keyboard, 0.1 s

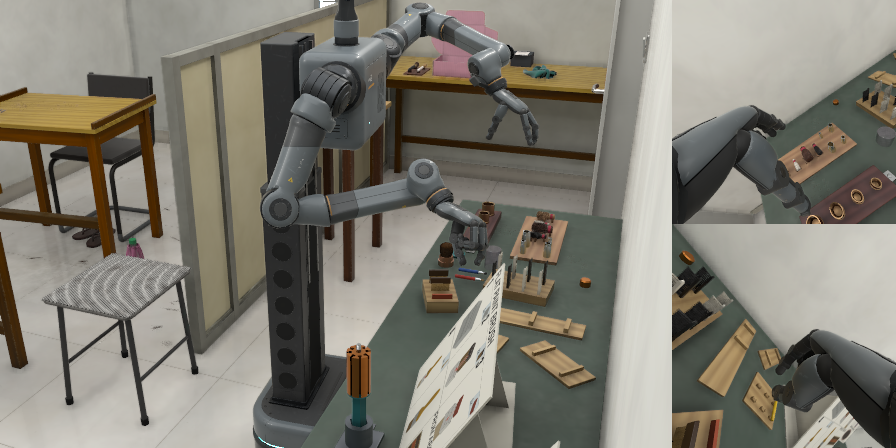R 294 738 1506, 1 90 -44, 84 -25 -49, 6, tips 17 30 123, 25 62 125, 6 44 75, -13 40 67. L 482 600 1994, -7 99 -14, -89 0 45, 96, tips 17 13 122, 29 -106 123, 6 -107 125, -18 -107 121. Base. Camera 885, -1 39 92, 100 1 0

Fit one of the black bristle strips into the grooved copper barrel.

R> d13 f6 w18 i1 j1
